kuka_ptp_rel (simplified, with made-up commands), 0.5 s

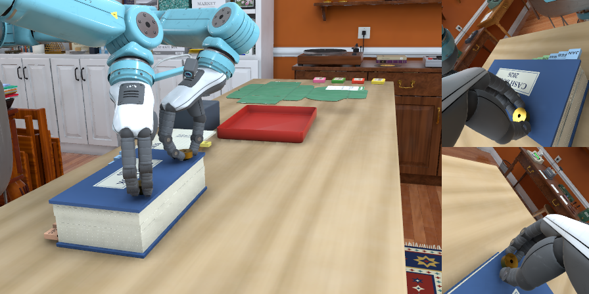R joints 114 -1 -116 70 87 -99 136, 569 -77 87, 0 0 -100, 33 -94 0, 19, tips 16 31 124, 24 65 125, 7 65 125. L joints 97 15 -87 47 123 -88 -89, 568 82 89, 0 0 -100, 50 87 0, 18, tips 15 -30 124, 24 -63 125, 6 -63 125. Torso joints 252. Base. Camera 865 -625 309, -30 91 -27, 95 31 -2

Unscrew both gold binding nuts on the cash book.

R: PTP_REL {A1 4.19, A2 9.48, A3 -1.30, A4 19.10, A5 -11.68, A6 14.29, A7 -16.08}
R: GRIP(3.3)
R: SET_thumb({thumb_x -0.5, thumb_y 4.3, thumb_z -1.8})
R: SET_index({index_x -0.3, index_y -2.6, index_z -0.8})
R: SET_middle({middle_x 0.3, middle_y -3.0, middle_z -0.4})
L: PTP_REL {A1 1.62, A2 13.70, A3 -3.91, A4 25.50, A5 -6.20, A6 24.67, A7 36.28}
L: GRIP(3.6)
L: SET_thumb({thumb_x 0.2, thumb_y -2.3, thumb_z -1.0})
L: SET_middle({middle_x 0.1, middle_y 1.3, middle_z 0.3})
